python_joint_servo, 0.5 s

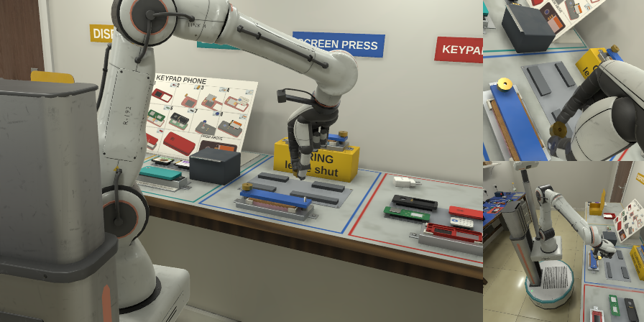R joints 54 5 105 17 80 -116, 448 -302 107, 0 2 -100, 91 41 1, 11, tips 21 43 176, 22 87 178, 9 64 89, -14 61 79, -31 59 72. Torso joints 382. Base. Camera -683 -430 463, 93 23 -29, 25 -97 2
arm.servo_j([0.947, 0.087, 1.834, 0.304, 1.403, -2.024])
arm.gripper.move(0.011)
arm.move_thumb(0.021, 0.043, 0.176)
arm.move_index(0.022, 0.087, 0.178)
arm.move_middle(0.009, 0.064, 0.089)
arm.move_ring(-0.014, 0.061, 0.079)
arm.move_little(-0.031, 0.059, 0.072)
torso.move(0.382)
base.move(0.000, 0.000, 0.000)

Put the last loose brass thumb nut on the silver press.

arm.servo_j([1.034, 0.118, 1.856, 0.286, 1.432, -2.142])
arm.gripper.move(0.000)
arm.move_thumb(0.022, 0.053, 0.174)
arm.move_index(0.023, 0.078, 0.176)
